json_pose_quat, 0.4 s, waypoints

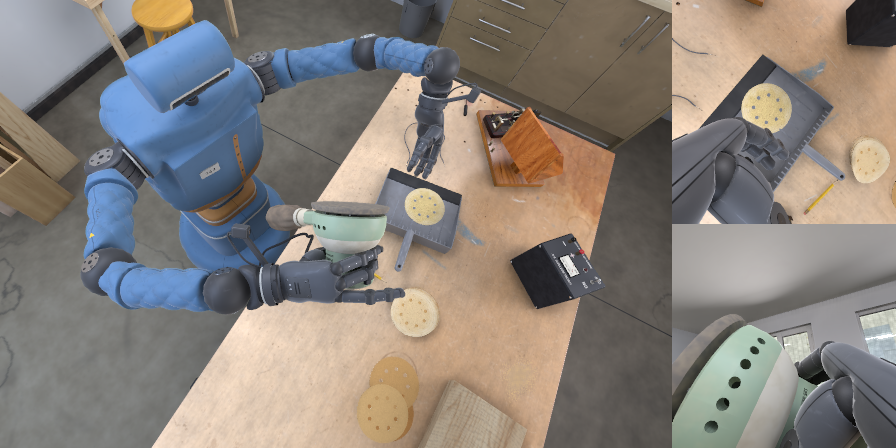R 732 -61 395, 23 91 -34, 74 6 67, 69, tips 14 -18 120, 26 75 128, 6 60 124, -21 133 108. L 668 256 242, 27 -86 -44, -17 -49 85, 83, tips 17 3 124, 28 -96 125, 6 -96 125, -17 -96 121. Camera 795 -246 919, -22 34 -91, 73 68 7
{"right": {"position": [0.732, -0.061, 0.395], "rotation": [0.149, -0.402, -0.712, -0.556], "gripper": 0.069, "thumb": [0.014, -0.018, 0.120], "index": [0.026, 0.075, 0.128], "middle": [0.006, 0.060, 0.124], "ring": [-0.021, 0.133, 0.108]}, "left": {"position": [0.668, 0.256, 0.242], "rotation": [0.504, 0.848, -0.005, 0.164], "gripper": 0.083, "thumb": [0.017, 0.003, 0.124], "index": [0.028, -0.096, 0.125], "middle": [0.006, -0.096, 0.125], "ring": [-0.017, -0.096, 0.121]}}

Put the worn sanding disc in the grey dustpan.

{"right": {"position": [0.763, -0.045, 0.417], "rotation": [0.194, -0.467, -0.652, -0.564], "gripper": 0.054, "thumb": [0.016, -0.011, 0.122], "index": [0.025, 0.069, 0.128], "middle": [0.006, 0.050, 0.119], "ring": [-0.020, 0.133, 0.108]}, "left": {"position": [0.639, 0.178, 0.305], "rotation": [0.565, 0.800, -0.069, 0.189], "index": [0.029, -0.096, 0.125], "middle": [0.006, -0.097, 0.124]}}
